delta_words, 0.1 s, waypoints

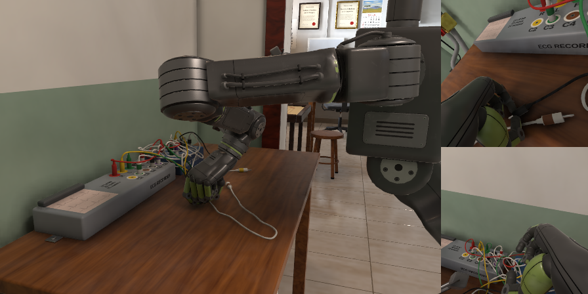R -8 121 1017, -50 76 -42, -86 -39 33, 19, tips 17 23 107, 17 71 108, 6 44 75, -10 40 66, -22 39 60. L -40 337 820, -5 100 7, 84 1 54, 1, tips 18 -34 106, 19 -56 108, 6 -44 63, -10 -41 57, -22 -42 51. Base. Camera 333, 0 23 97, 100 -1 0

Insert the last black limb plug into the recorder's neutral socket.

R down 1 open 2t500498500i500502500m500500500r500500500l500500500 L up 30 close 1t501491496i502510494m500500500r500498499l501501501 B500499500
